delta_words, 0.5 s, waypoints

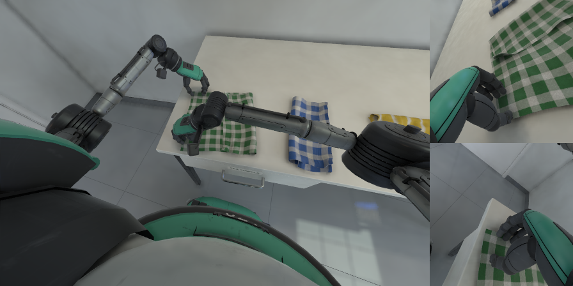R -113 452 241, 1 100 0, -95 1 32, 34, tips 15 22 124, 21 71 125, 4 71 125, -12 72 122, -28 74 109. L -96 453 488, 2 100 1, -100 2 -8, 32, tips 15 -23 124, 21 -71 126, 4 -70 126, -12 -71 121, -28 -73 109. Base. Head 17 54. Camera 1257, -4 89 46, 100 4 0

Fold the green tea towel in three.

R down 9 tipaway 0 open 1t500500500i500500500m500500500r500500500l500500500 L down 9 away 1 tipaway 0 close 1t500500500i500500500m500500500r500500500l500500500 B500500500
